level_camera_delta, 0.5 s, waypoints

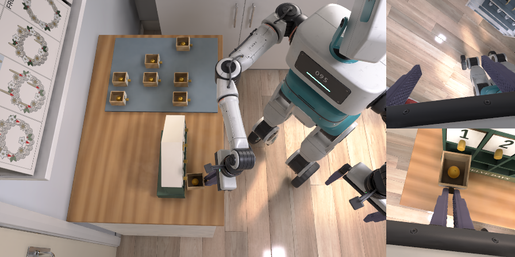R 16 1158 277, -38 93 -2, -6 0 100, 11. L 414 943 169, 0 100 0, -65 0 76, 128. Base. Camera 2126, -3 92 39, 100 3 0

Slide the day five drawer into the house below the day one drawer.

R486500505500500500489 B500500500
